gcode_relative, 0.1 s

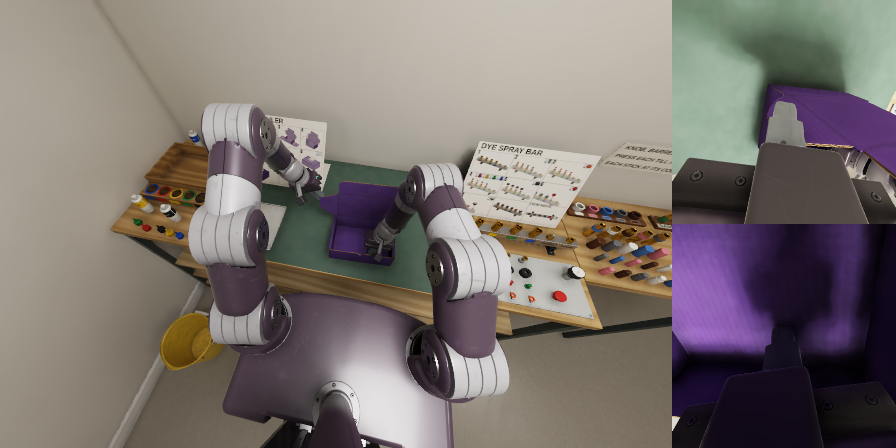R 407 -43 867, -4 22 -97, 7 -97 -22, 0. L 512 169 1035, 23 -40 -89, 6 -91 42, 0. Base. Camera 8 13 1681, 52 10 -85, 19 -98 0

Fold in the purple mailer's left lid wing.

T2 G91 G1 X-18.2 Y-5.2 Z0.5 A0.2 B-0.6 C0.5 S0.0
